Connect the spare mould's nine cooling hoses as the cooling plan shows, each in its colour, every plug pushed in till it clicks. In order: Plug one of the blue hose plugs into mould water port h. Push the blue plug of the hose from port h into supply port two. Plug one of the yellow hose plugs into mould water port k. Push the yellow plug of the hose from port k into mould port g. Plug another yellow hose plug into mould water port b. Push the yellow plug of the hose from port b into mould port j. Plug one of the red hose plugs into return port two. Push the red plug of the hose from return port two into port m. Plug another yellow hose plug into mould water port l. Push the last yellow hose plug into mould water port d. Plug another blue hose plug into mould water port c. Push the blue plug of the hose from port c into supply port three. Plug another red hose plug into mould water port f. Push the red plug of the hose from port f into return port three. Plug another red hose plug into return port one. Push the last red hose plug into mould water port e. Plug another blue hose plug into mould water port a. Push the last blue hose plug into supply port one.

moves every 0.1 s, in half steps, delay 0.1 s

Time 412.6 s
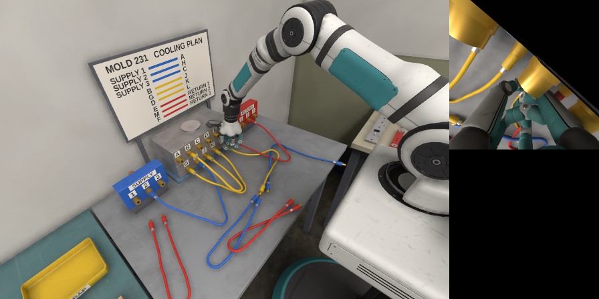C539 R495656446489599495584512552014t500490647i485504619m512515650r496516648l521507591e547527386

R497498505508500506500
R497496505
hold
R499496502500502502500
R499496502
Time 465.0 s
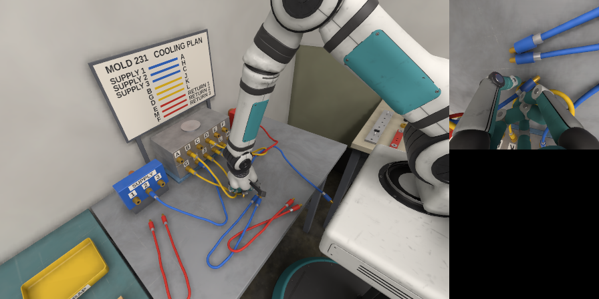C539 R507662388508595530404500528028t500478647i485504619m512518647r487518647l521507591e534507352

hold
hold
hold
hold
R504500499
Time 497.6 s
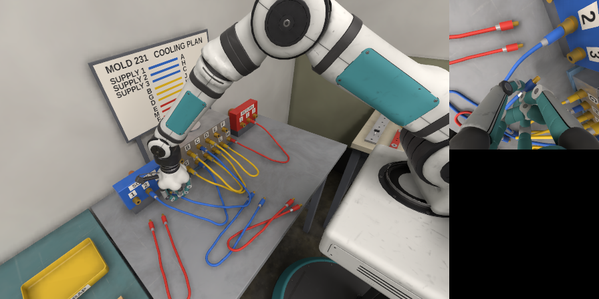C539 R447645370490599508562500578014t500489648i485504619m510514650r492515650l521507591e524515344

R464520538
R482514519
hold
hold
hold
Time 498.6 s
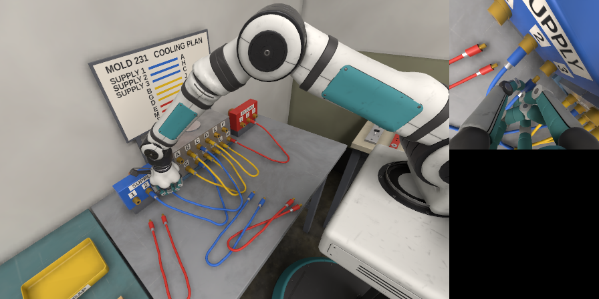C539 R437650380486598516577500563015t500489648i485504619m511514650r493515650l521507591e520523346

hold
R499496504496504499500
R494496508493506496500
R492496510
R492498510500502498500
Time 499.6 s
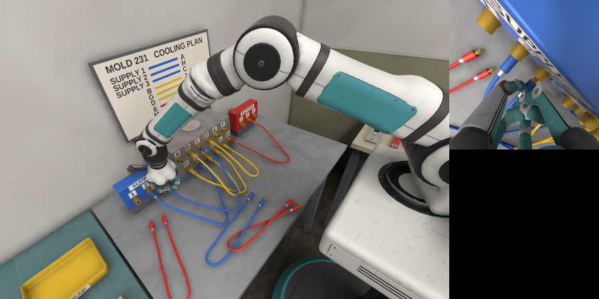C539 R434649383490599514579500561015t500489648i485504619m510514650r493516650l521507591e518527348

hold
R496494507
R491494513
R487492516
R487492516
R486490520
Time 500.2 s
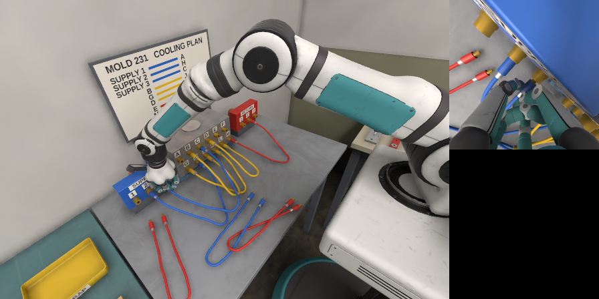C539 R433650384490599513579500561015t500489648i485504619m510514650r492515650l521507591e518529348

R485490522
R486490520
hold
hold
R500494506
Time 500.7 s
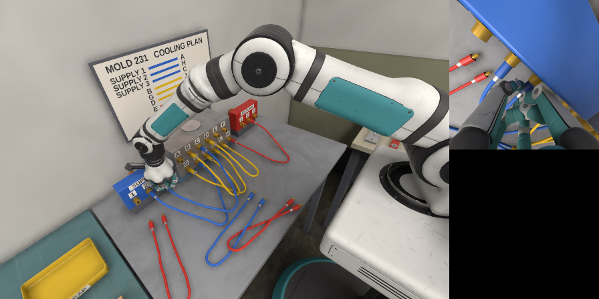C539 R431649385491599513579500561015t500489648i485504619m508515649r490516650l521507591e517530349

R506496499
R509498496
R511498495
hold
hold
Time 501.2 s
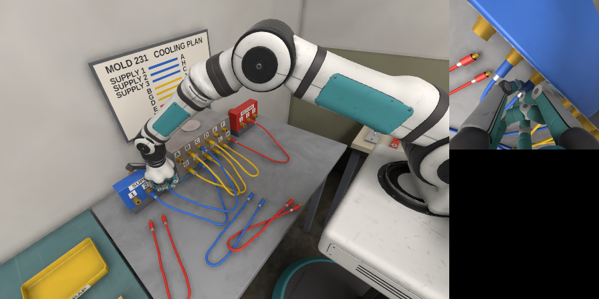C539 R432649385489598514579500561014t500489648i485504619m510514650r492515650l521507591e518528348

hold
Rt500507494m502502500r498502500
Rt500486502m504506500r494505500
Rm504506500r493504500
Rt500487502m504506500r491503500
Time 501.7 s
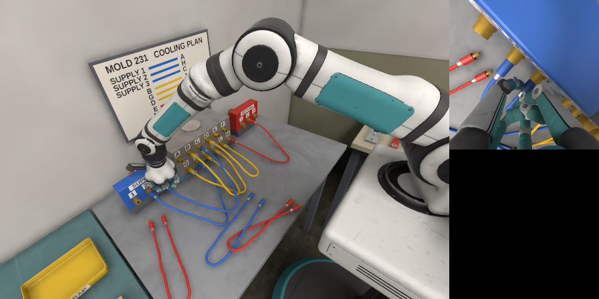C539 R433649384489598514580500561023t500483648i485504619m512517650r490518649l521507591e518528348

Rt500488501m500501499r497501499
R502500500t500496499m499499498r501499498
Rt500502498
Rt500508496m499499498r502499498
Rt500509496
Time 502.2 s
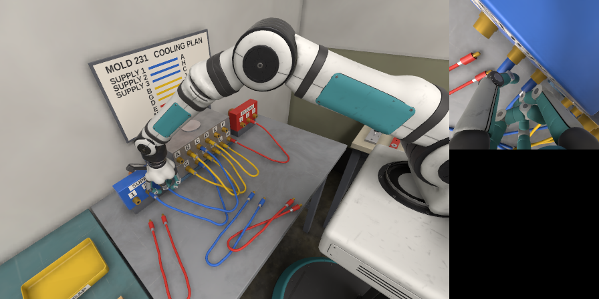C539 R433649384489598514580500561032t500474648i485504619m513518648r486518648l521507591e518528348

Rt500505498m500500499
Rt500501500
Rt500498502
R506492499
R512474491
R521458476
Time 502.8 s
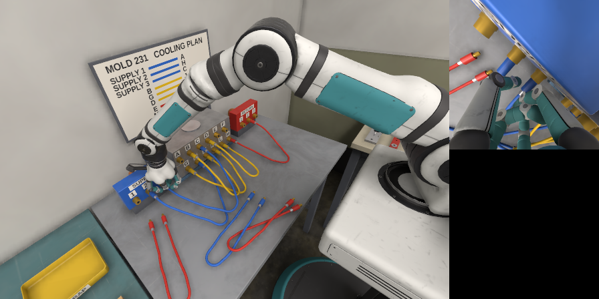C539 R433649384489598514580500561028t500479646i485504619m513518647r487518647l521507591e518527348

R521464445498504500500
R515482418498510499500
R489496406500516498500
R464506404499520496500
R454520413497520497500
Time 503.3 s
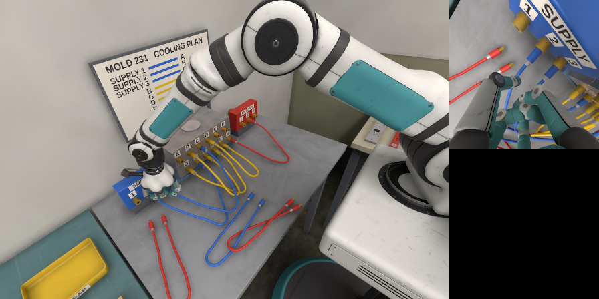C539 R435643368490599514584500555028t500478647i485504619m513518647r487518647l521507591e520519339

R460532430498514499500
R475538459498508500500
R490538486
R500524498
hold
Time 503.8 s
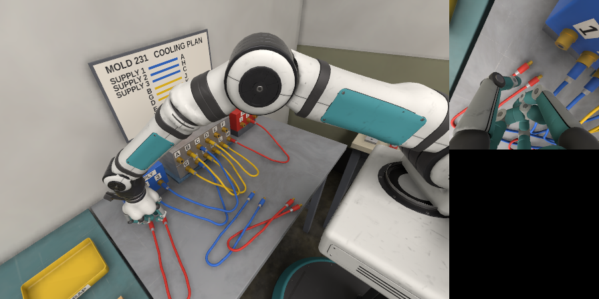C539 R426652352494599514589499545028t500478647i485504619m513518647r487518647l521507591e513531333

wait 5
R502496501
hold
hold
hold
R494516500
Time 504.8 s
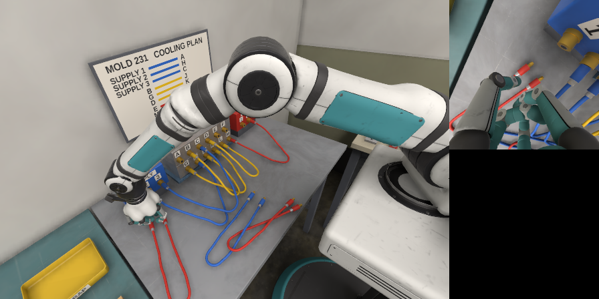C539 R426653352494599513589500545028t500478647i485504619m513518647r487518647l521507591e513531333

R485536499
R485548499
R488546501
R494538501
R499526504
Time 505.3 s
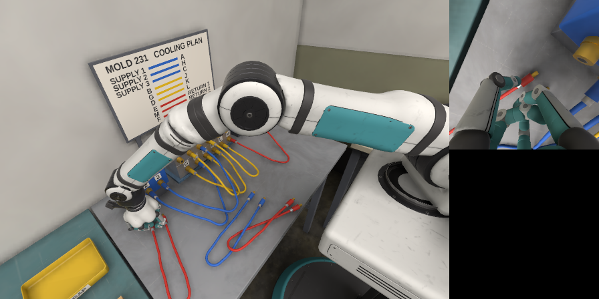C539 R422662352494599513589499545028t500478647i485504619m513518647r487518647l521507591e509541333

R503512503
hold
Rr499501501
R502498500
Rt500509500m496494500r500499501
Rt500510500r504493500
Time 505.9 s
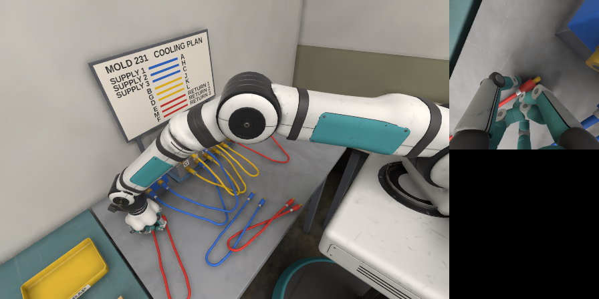C539 R422666353494599514589500545028t500478647i485504619m513518647r487518647l521507591e508545333

Rm496494500
Rt500504499m496494499
Rt500506497m496493499
Rt500509495m496493499
Rt500513491m496492498
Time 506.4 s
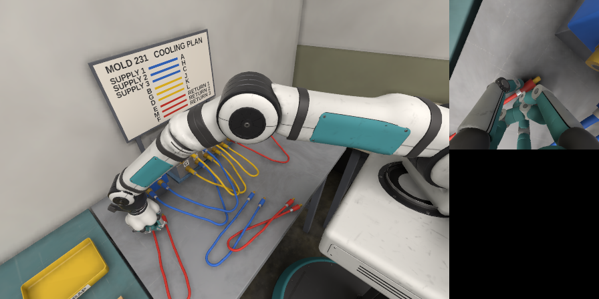C539 R422666353494599514589500545016t500485648i485504619m510514648r490513647l521507591e508545333

Rt500514491m494489495
Rt500514492m492486492
Rm493485492
hold
hold
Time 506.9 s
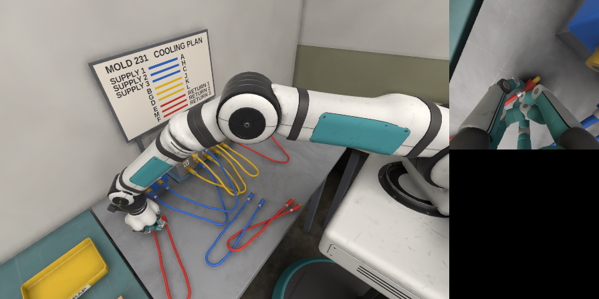C539 R421666353494599513589500545015t500488646i485504619m509514650r490514648l521507591e508545333

Rt500523487m492486492r509487492
Rt500524486m491486492r509487491
Rm491485491
Rt500521486m491483490r508485491
hold
hold
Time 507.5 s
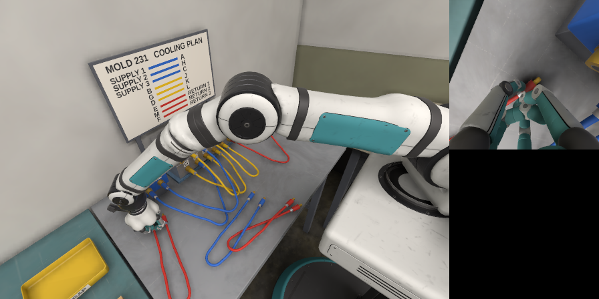C539 R421666353493599514589500545015t500491646i485504619m509517651r491516648l521507591e508545333

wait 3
R508478498
R511450495500498500500
R514412490
R521388486
R523374486500498500500
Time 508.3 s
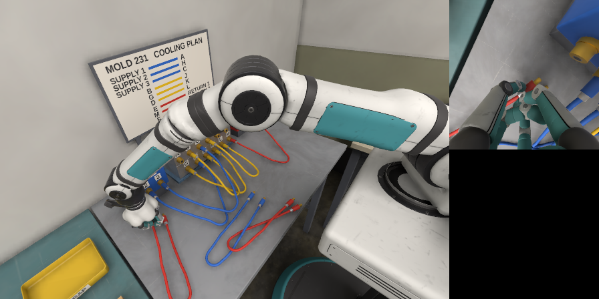C539 R423656352493599514589500546015t500492646i485504619m509517651r491517649l521507591e511535332

R525372485
R527372485500498498500
R527372485500498498500
R529372485500498498500
R529372485500496498500
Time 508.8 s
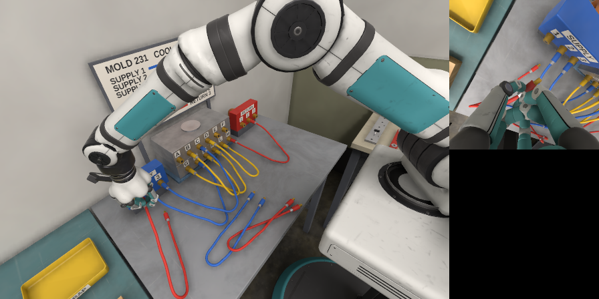C539 R429622348493599514588500548015t500492646i485504619m509517651r491516648l521507591e524511329

R527372483
R527372483498498499500
R529372485498498499500
R530372486500496498500
R535372491
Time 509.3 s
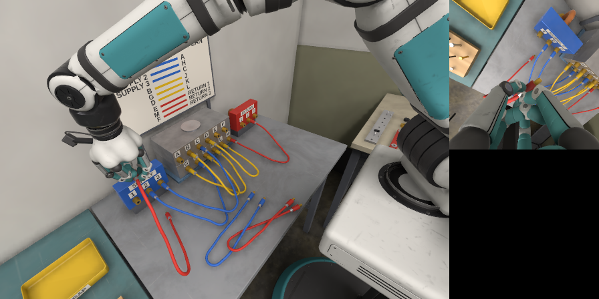C539 R437588343492599513587500550015t500492646i485504619m509518651r491517649l521507591e539495326

R543376500500498498500
R561392520500496500500
R578412540
R592438562500498498500
R595464575500496498500
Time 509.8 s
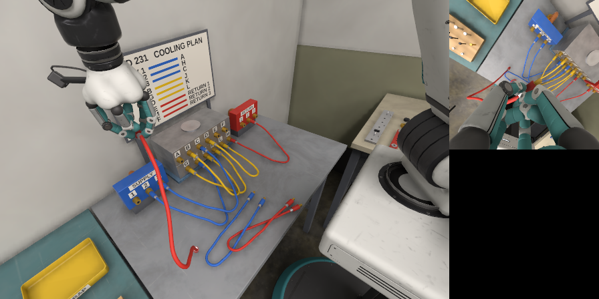C539 R450558346492599513585500553015t500493646i485504619m509518651r491517649l521507591e557484326

R597486583500496498500
R597496585500496498500
R598498587
R598498587500498498500
R597498585500496498500
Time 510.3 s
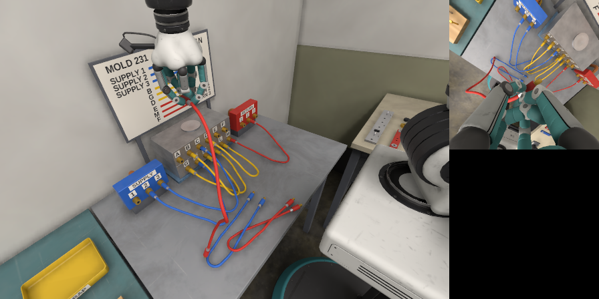C539 R476553369492599512583500556015t500493645i485504619m509518651r490517649l521507591e577478327

R597498585
R598498587502496500500
R598498587
R598498587500496498500
R598498587500496498500
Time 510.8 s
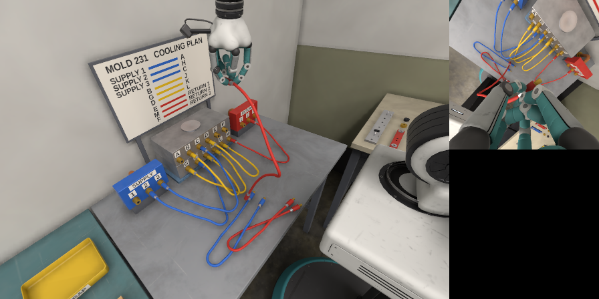C539 R502553392491599512581501558015t500493645i485504619m509518651r491517649l521507591e589476325

R598498587
R598498587501498498500
R598498587501496498500
R596500587501496498500
R594508588500496498500
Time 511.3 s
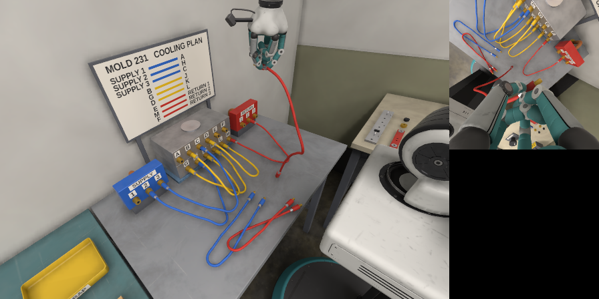C539 R529553416491599511579501561015t500493645i485504619m509518651r491517649l521507591e591476326

R587520585
R564554575501498498500
R533588560502496500500
R496610532
R467616508501498498500
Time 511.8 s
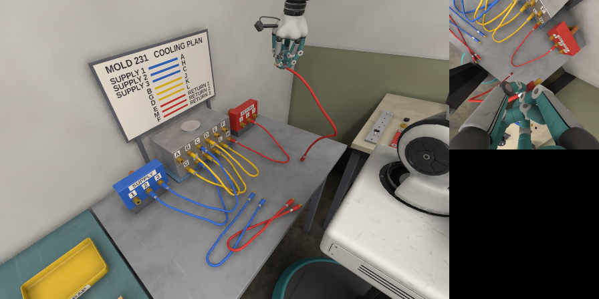C539 R548565437490599510577501564015t500493645i485504619m509518651r491517649l521507591e588478338

R451618494501498498500
R446618489502498500500
R445616487502496500500
R444614489
R442614492500498502500
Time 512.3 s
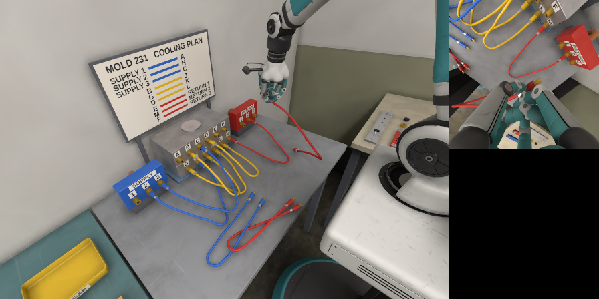C539 R536597437492599510575500566015t500493645i485504619m509518651r491517649l521507591e579483352

R437612497500498502500
R432606507500498502500
R424598519
R419584532500498500500
R417570541
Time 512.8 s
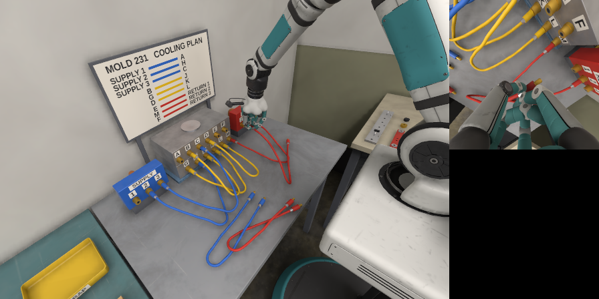C539 R518627438491599510574500567015t500493645i485504619m509518651r491517649l521507591e564496369

R432546542
R451524535
R474508519
hold
hold
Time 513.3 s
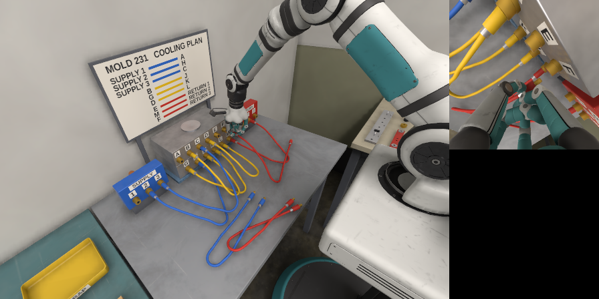C539 R503638448492599509574500567015t500493645i485504619m509518651r491517649l521507591e553511378

hold
R500498500500500502500
hold
R497498505500500498500
R488498511497500497500
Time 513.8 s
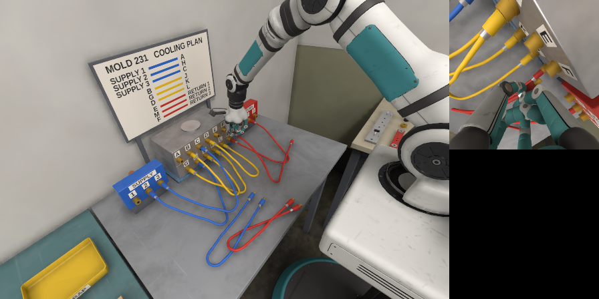C539 R502639448491599510574500567015t500493645i485504619m509518651r491517649l521507591e553511378

R483498513495500497500
R484496512
R490496511
R494496508
R496498507
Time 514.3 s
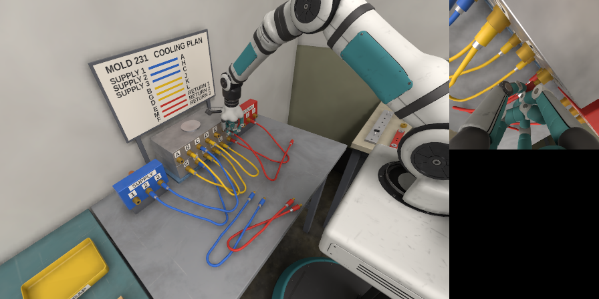C539 R498638451493599507574500567015t500493645i485504619m509518651r491517649l521507591e551515380

hold
hold
hold
R496496507505500505500
R493496512508500508500
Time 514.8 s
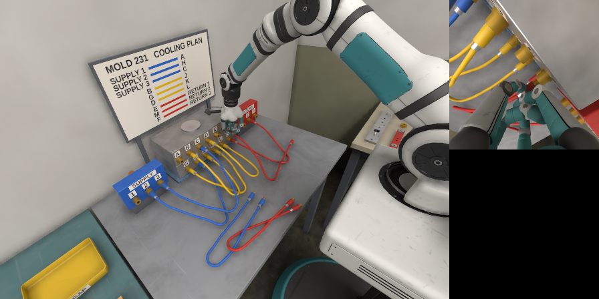C539 R498639451493600507574501567015t500493645i485504619m508518651r490517649l521507591e551516381

R491494515
R488492517505502503500
R484492520
R483492525
hold
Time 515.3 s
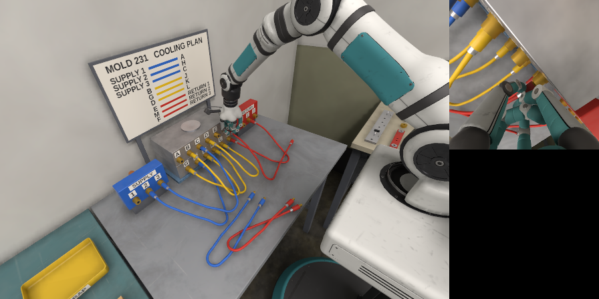C539 R496638453490599510574500567015t500493646i485504619m507518650r489517649l521507591e550516381

hold
hold
R498496509
R502496501
R506498499
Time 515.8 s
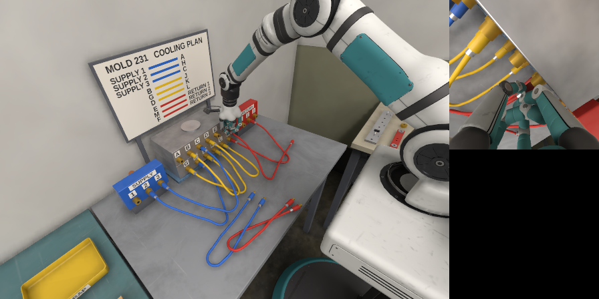C539 R496638453490599510574500567015t500493645i485504619m506518650r488517649l521507591e550516381

R507498496
R507498496
hold
hold
Rt500490501m511502500r493504499
